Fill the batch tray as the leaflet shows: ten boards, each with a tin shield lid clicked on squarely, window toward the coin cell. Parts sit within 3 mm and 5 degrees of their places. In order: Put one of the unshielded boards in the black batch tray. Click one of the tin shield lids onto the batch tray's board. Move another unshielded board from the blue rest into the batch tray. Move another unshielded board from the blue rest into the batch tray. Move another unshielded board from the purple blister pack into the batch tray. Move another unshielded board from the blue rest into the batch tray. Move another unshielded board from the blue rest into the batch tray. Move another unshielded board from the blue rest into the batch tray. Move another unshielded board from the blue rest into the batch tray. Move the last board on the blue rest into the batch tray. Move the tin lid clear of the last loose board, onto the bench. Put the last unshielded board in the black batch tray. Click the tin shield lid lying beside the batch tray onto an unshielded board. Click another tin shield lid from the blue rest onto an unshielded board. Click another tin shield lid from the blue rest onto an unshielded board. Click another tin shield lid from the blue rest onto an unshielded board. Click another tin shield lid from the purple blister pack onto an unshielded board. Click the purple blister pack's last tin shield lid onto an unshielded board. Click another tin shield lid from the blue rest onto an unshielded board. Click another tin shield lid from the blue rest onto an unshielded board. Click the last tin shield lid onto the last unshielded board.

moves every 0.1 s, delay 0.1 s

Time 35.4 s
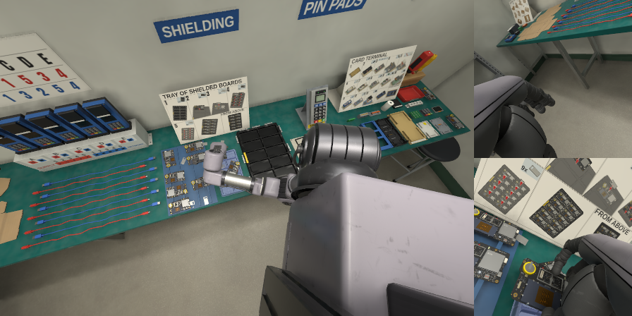C566 R473706344500600500501500600025t515520608i524576609m505543564r488541558l473539553e549658287 L444681158500600500597500476096t515512623i526395624m505394625r484394622l460398603e538623109 E424566

R500486500e500486500 L500486500e501487501
R500483500e500482500 L500483500e501484502
R500486500e500484500 L500486500e501486501
R500493500e500491500 L500492500e500492501
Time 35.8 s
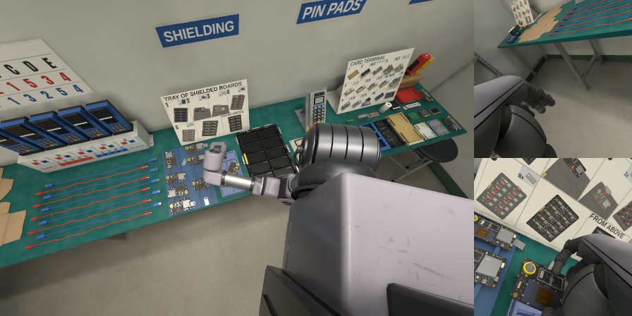C566 R470698339500600500500500600025t515520608i524576609m505543564r488541558l473539553e546650283 L442674153500600500597500476096t515512623i526395624m505394625r484394622l460398603e536615105 E424566

R500498500 L500498500
hold
hold
hold
R507497506500499500500
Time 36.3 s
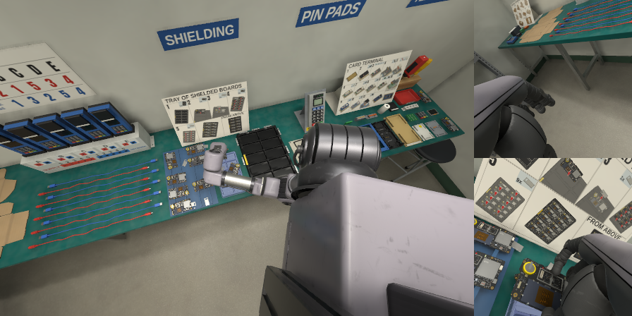C566 R474700342500600500501500600025t515520608i524576609m505543564r488541558l473539553e549653285 L443676156500600500597500475096t515512623i526395624m505394625r484394622l460398603e537618107 E424566

R515496513
R527498523500498501500
R534502529500497501500
R539505534500496501500
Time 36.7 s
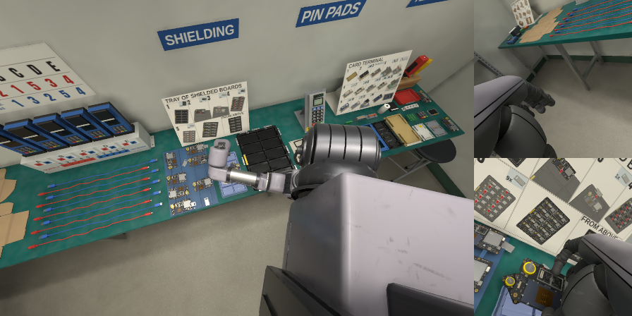C566 R482700349499600500499500600025t515520608i524576609m505543564r488541558l473539553e562650295 L443676156500600500597500475096t515512623i526395624m505394625r484394622l460398603e536618107 E424566

R539507535500496501500
R539508534500497502500
R539511533500497502500
R540514534500497501500
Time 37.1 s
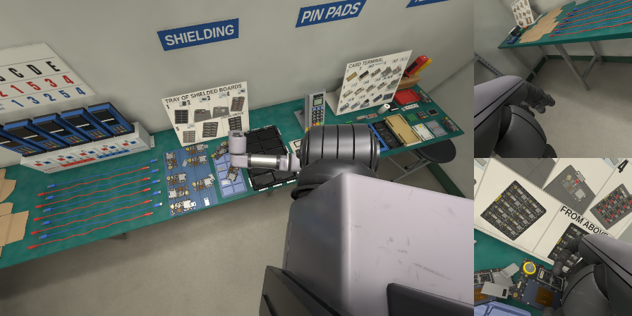C566 R499703363497600500494500600025t515520608i524576609m505543564r488541558l473539553e580637314 L443676156500600500597500475096t515512623i526395624m505394625r484394622l460398603e536618107 E424566

R538517533500497501500
R535521531500497501500
R531524526500497501500
R522524518500498501500t502504500m500501500r500501499l500501499
